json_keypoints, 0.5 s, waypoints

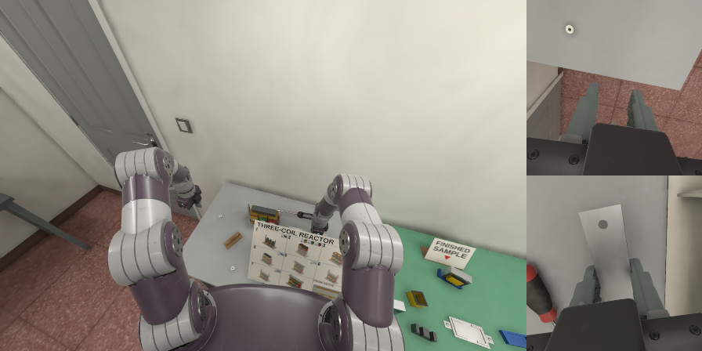R 454 -224 53, 1 -1 -100, -99 16 -1, 37. L 455 342 224, 0 0 -100, -97 23 0, 36. Base. Camera 25 5 905, 70 5 -71, 6 -100 0
{"right": {"points": [452.7, -223.5, 173.2, 481.5, -228.8, 53.4, 425.6, -219.4, 52.9]}, "left": {"points": [455.3, 341.8, 344.3, 428.0, 348.3, 224.4, 482.2, 335.5, 224.2]}, "base": [0.0, 0.0, 0.000]}

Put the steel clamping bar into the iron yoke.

{"right": {"points": [446.9, -85.9, 272.0, 457.4, -87.9, 152.0, 437.0, -84.8, 151.9]}, "left": {"points": [454.7, 342.9, 344.1, 427.5, 349.4, 224.1, 481.8, 336.6, 224.1]}, "base": [0.1, 0.1, 0.000]}
